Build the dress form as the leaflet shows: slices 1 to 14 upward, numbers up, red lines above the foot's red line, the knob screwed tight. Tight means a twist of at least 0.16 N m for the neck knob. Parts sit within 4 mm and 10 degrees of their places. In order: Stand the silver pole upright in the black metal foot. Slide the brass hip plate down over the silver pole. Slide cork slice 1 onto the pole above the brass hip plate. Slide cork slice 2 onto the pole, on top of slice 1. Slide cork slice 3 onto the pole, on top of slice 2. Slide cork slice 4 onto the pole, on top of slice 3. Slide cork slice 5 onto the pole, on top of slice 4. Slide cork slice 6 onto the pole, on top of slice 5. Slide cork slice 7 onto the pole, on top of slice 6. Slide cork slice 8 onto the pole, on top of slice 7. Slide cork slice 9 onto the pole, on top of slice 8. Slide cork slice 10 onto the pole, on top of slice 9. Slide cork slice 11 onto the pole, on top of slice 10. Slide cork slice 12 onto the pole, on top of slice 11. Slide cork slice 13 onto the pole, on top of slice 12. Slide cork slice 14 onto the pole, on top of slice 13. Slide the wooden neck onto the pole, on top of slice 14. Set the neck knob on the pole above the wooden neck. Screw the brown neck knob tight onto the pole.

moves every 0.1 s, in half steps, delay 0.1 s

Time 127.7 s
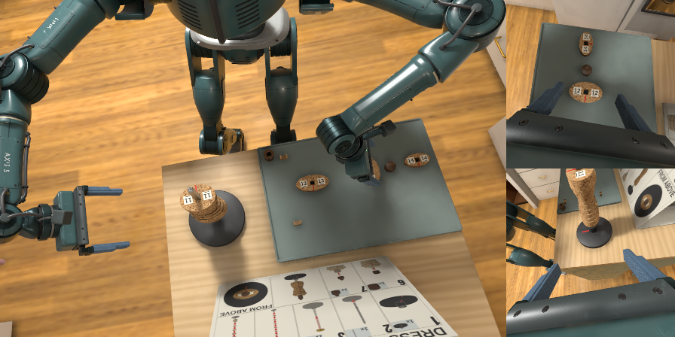C570 R414681289568571518525500403110e367641354 L558707326553585503506500400092e585629363

L512524504500496500500
L504510500
hold
hold
L500502500
L500512500
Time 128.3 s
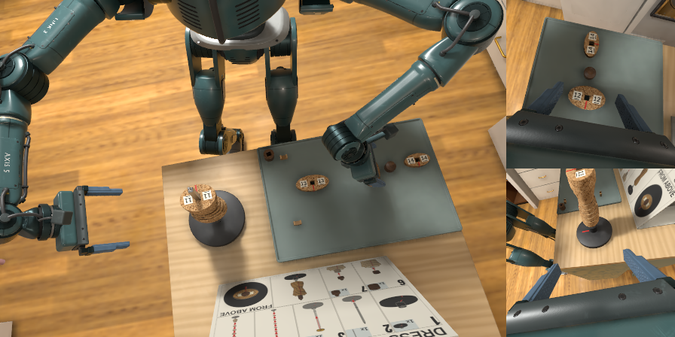C570 R414681289568571518525500403110e367641354 L560711327553585505510500401092e586632363

L500526500
L498536500e500528496
L498542502500502500500e502538498
L500536502
L500526500
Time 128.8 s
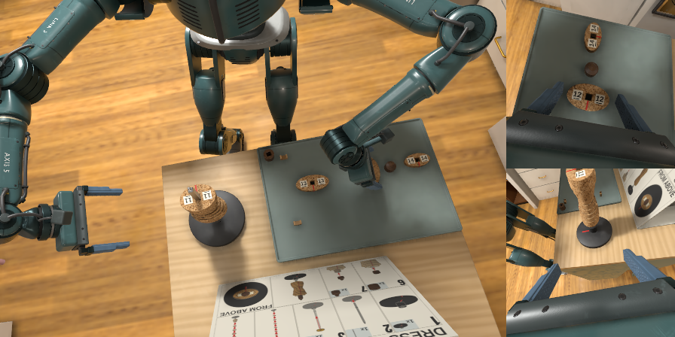C570 R414681289568571518525500403110e367641354 L560718327553585505510500400092e585637362

L498514500
hold
hold
L500498500500500500483
hold
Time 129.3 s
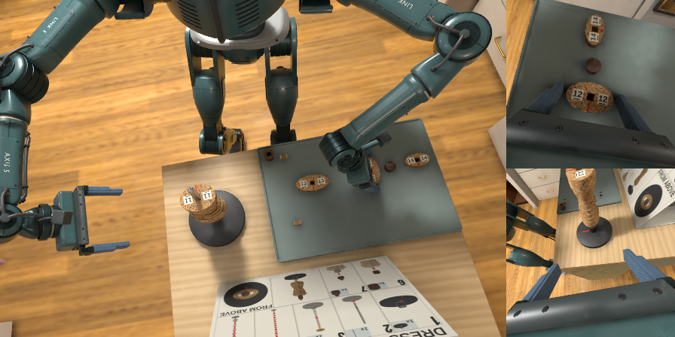C570 R414681289568571518525500403110e367641354 L560722327553585505509500400091e584639361

hold
hold
L500498500
L498480500500500500493
L496458498500500500504
L486434496
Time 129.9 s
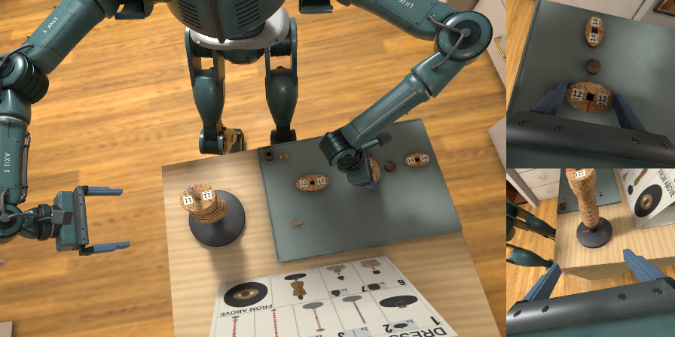C570 R414681289568571518525500403110e367641354 L560720327553585505509500400080e585638361

L476416493500502500500
L460402487500514500500
L445396482500526498500e480450485
L431396480500534498500e469446477
L423400476502540500500e461444475
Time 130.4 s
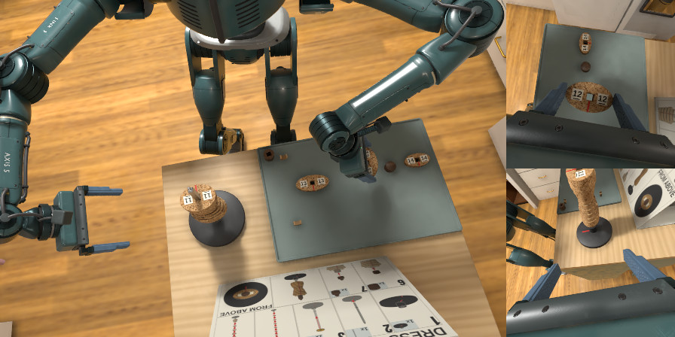C570 R414681289568571518525500403110e367641354 L551697324553585499499499400080e584629361

L417408473502544500500e451432474
L413414471500546500500e443418480
L407418471500546500500e436422484
L401422469500548500500e438440484
L397428467500550500500e441456482
